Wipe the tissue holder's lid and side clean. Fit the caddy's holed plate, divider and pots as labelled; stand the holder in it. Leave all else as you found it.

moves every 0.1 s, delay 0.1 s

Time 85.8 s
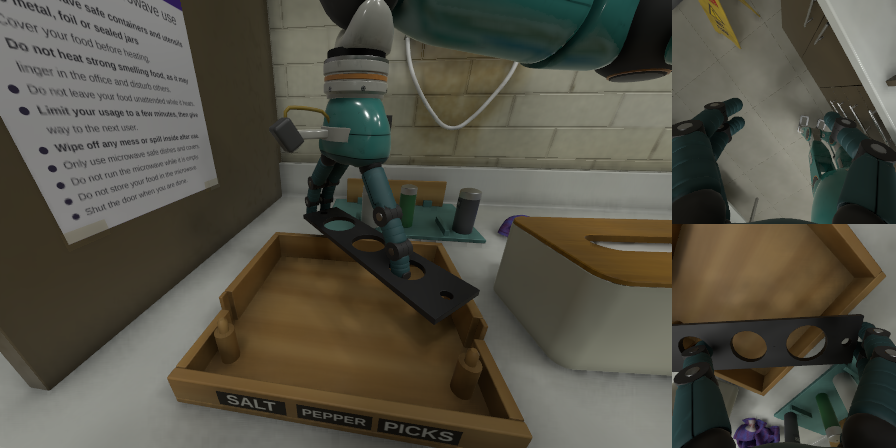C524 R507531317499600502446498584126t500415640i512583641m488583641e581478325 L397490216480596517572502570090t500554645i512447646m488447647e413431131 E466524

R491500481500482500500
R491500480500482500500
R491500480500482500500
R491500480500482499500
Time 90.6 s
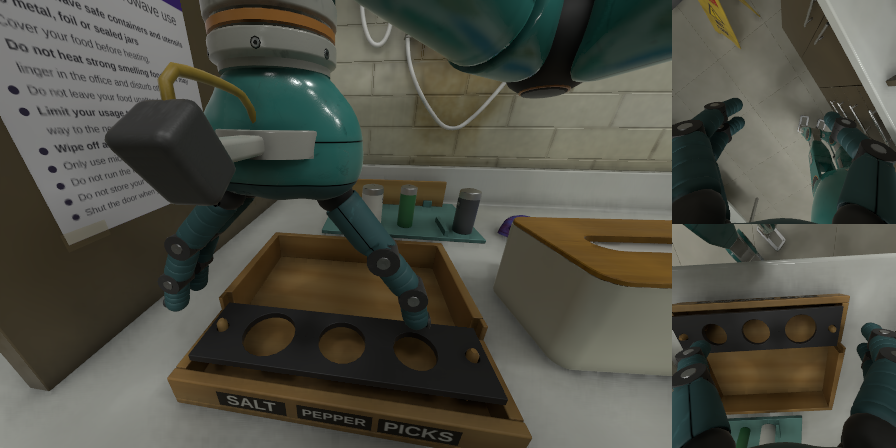C524 R495530287499600498401499516126t500413638i512586640m488587639e559482326 L397490216480596517572502570090t500554645i512447646m488447647e413431131 E466524

R504474508501496500500t500515505i500487505m500486506
R508478519501492500500t500512502i500486503m500485503
R512488529502488499500t500507500i500488501m500488501
R515495536503485499500t500501500i500488500m500488500
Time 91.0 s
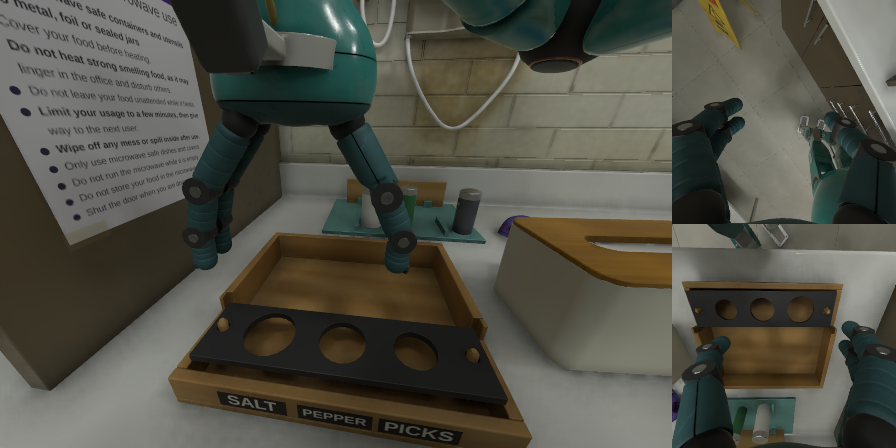C524 R497520293499600499400499507120t500431646i512568647m488568647e562475327 L397490216480596517572502570090t500554645i512447646m488447647e413431131 E466524

R516499539503483499500i500489500m500488500
R517500541503482500500t500504500i500489500m500488500
R517500541503482500500t500510500i500489500m500488500
R517500541503482500500t500511500i500489500m500488500
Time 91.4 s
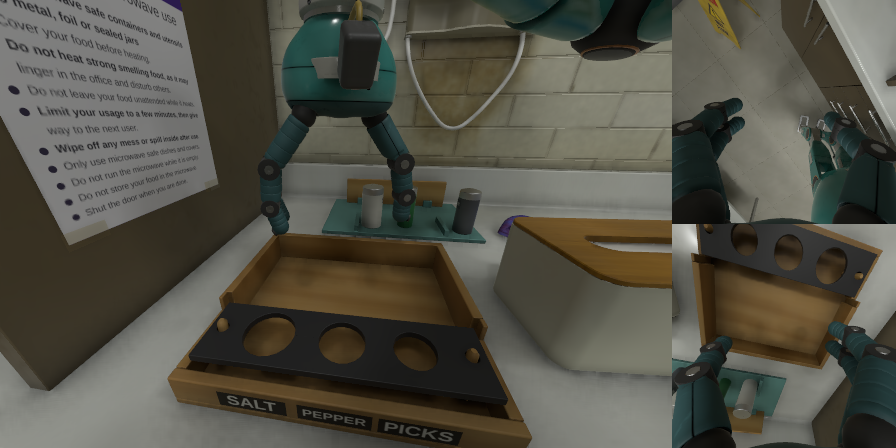C524 R504520310498600503402499482103t500434646i512554647m488554647e575473326 L397490216480596517572502570090t500554645i512447646m488447647e413431131 E466524

R517500541503482500500t500510499i500489500m500488500
R517500541503482501500t500509499i500488500m500488500
R517500541503481501500t500509500i500488500m500488500
R517500540503481501500t500510500i500488500m500488500
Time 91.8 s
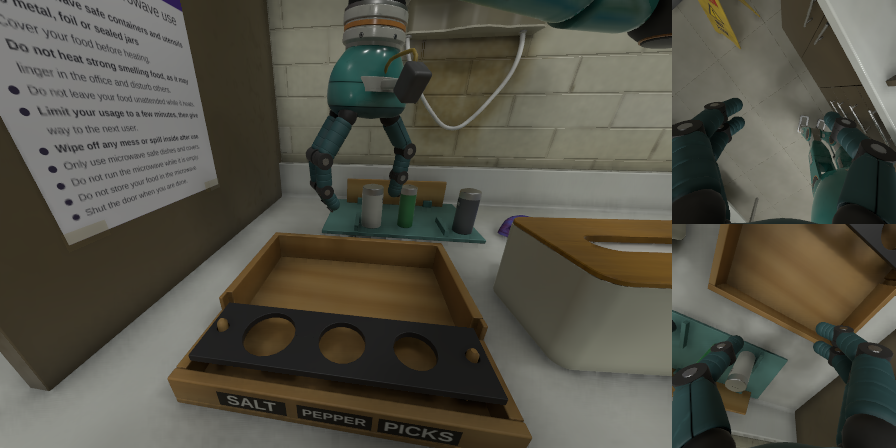C524 R512520328496600506410499457076t500447645i512541647m488540647e586471324 L397490216480596517572502570090t500554645i512447646m488447647e413431131 E466524

R517500540503482501500t500510500i500488500m500488500
R518501541503482501500t500510500i500488500m500489500
R518501541503482502500t500510500i500494500m500495500
R517500541503482502500t500512500i500495500m500495500
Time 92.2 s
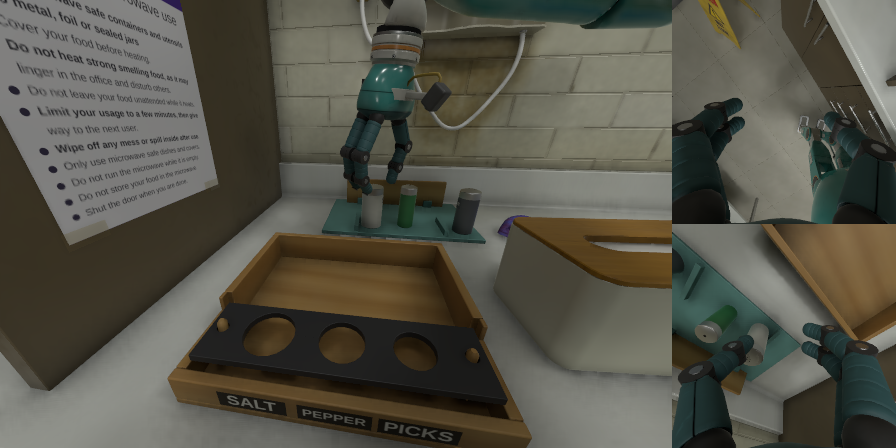C524 R519520346492599508425499434051t500459646i512527647m488526647e594469321 L397490216480596517572502570090t500554645i512447646m488447647e413431131 E466524

R517500541502481502500t500512500i500497500
R517500541502481502500t500512500m500498500
R517500541502482502500t500508498i500492498m500493498
R517500541502482502500t500503500i500499500m500499500
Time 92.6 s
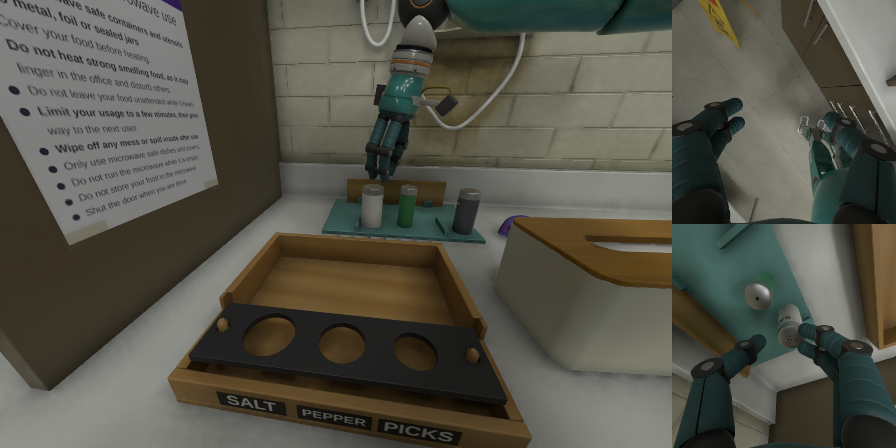C524 R527520364485599508445499416033t500473646i512523647m488523647e598469320 L397490216480596517572502570090t500554645i512447646m488447647e413431131 E466524

R517500541502482502500t500507498i500496499m500496499
R517500542502482502500t500501501i500503501m500503501
R517501541502482502500
R515502536501484502500
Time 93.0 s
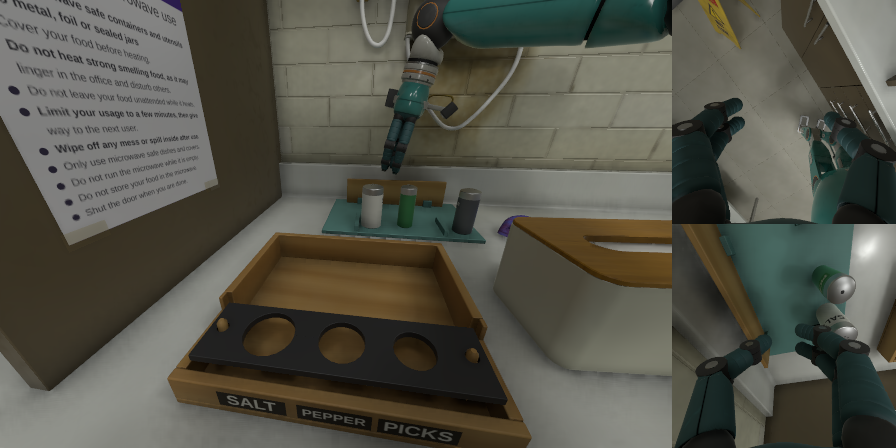C524 R534520382480598506469499405026t500477645i512521646m488521646e594471321 L397490216480596517572502570090t500554645i512447646m488447647e413431131 E466524

R512504530501487502500
R508507519501491501500
R504510509
R501509503501499500500
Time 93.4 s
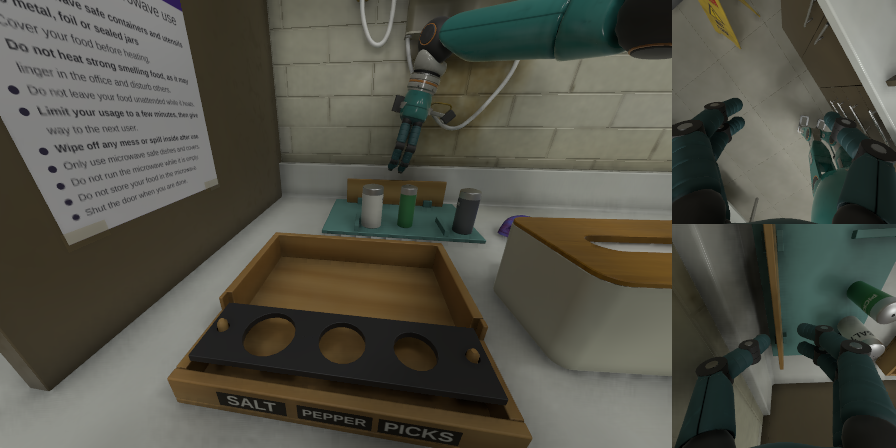C524 R538522392476597502486499401029t500476646i512523647m488523647e586473324 L397490216480596517572502570090t500554645i512447646m488447647e413431131 E466524

R501507501
hold
hold
hold
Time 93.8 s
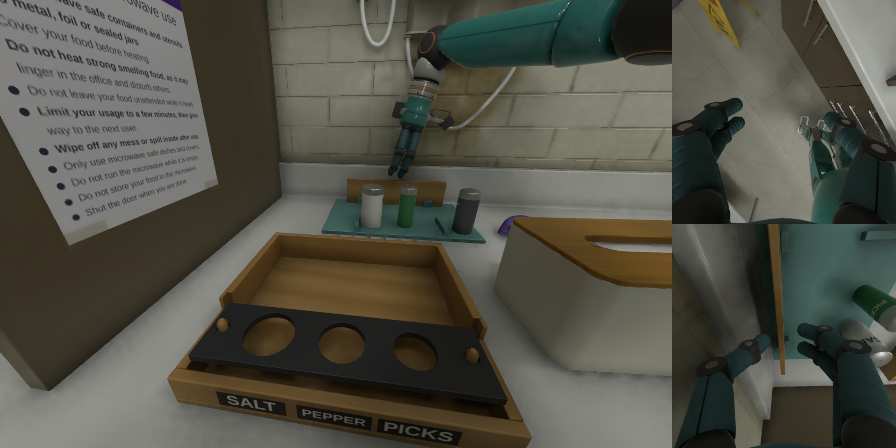C524 R539524393476597503486500401029t500476646i512523647m488523647e585474324 L397490216480596517572502570090t500554645i512447646m488447647e413431131 E466524

hold
R502505500t500506500i500494500m500495500
R504510501500501500500
R504514501t500506500i500494500m500495500
R502515501500501500500t500506500i500494500m500495500
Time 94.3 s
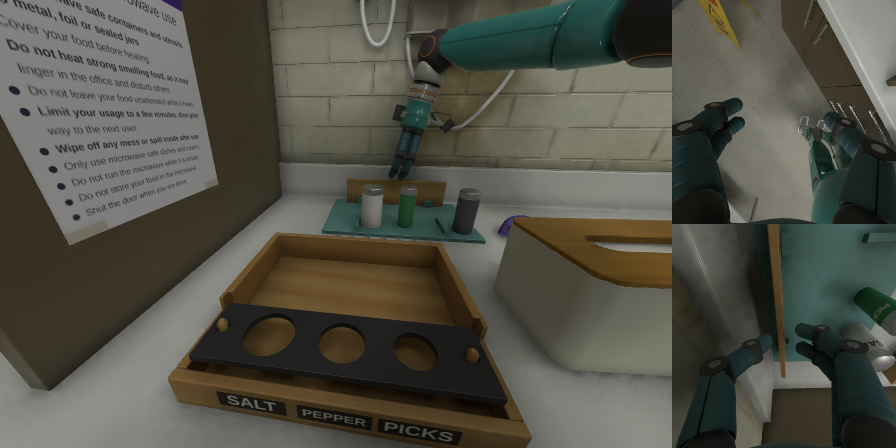C524 R540527393476597503485500401022t500480646i512519647m488520647e586475324 L397490216480596517572502570090t500554645i512447646m488447647e413431131 E466524

R501513501t500506500i500494500m500495500
R500510500t500506500i500494500m500495500
R500505500t500506500i500494500m500495500
Rt500506500i500494500m500495500
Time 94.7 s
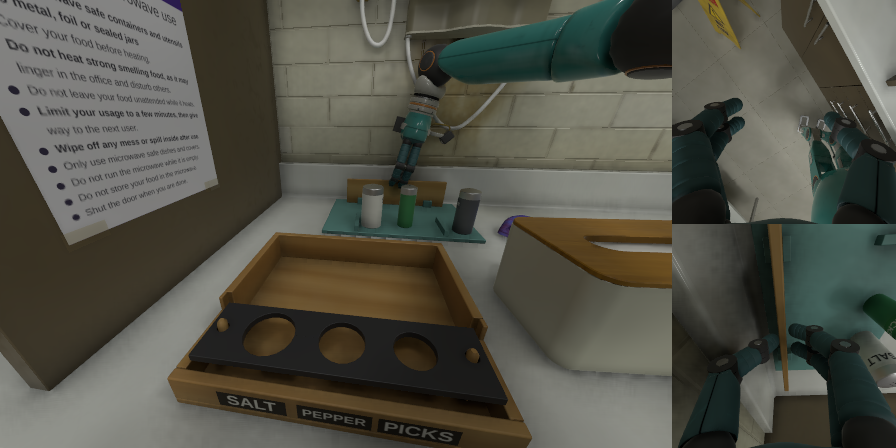C524 R540532393476597504484500401009t500487646i512512647m488514647e586478324 L397490216480596517572502570090t500554645i512447646m488447647e413431131 E466524

Rt500501500i500499500m500495500
Rt500502499i500497499m500499500
Rt500515492i500487494m500490495
Rt500528484i500478489m500481490
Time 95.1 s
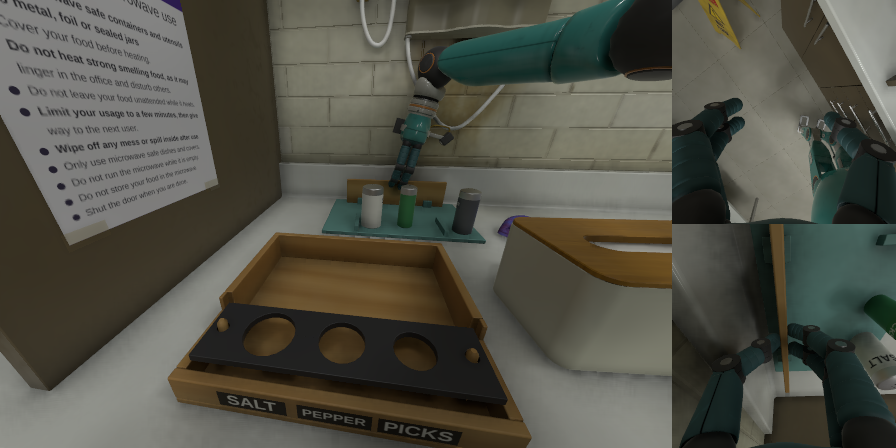C524 R540532393476597504484500401005t500488647i512511648m488511647e586478324 L397490216480596517572502570090t500554645i512447646m488447647e413431131 E466524

Rt500535476i500471483m500474485
Rt500533478i500472484
hold
hold
